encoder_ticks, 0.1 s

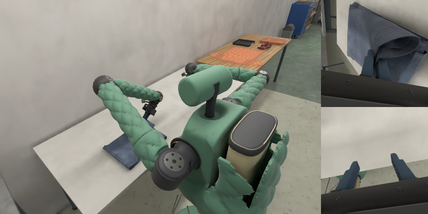R joints 116 93 -107 130 -85 98 -143, 500 -519 189, 0 0 -100, 0 -100 0, 67. L joints 110 -6 -122 97 110 -107 90, 620 -105 100, 0 78 -62, 0 -62 -78, 7. Torso joints 590. Base. Camera -236 599 955, 57 -60 -56, -74 -67 -5
3366,3112,835,3532,1076,3159,425,67,3303,1983,659,3147,3297,833,3075,7,590,0,0,2048

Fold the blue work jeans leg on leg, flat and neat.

3367,3112,835,3533,1076,3159,425,67,3285,1938,637,3103,3305,795,3074,4,590,0,0,2048
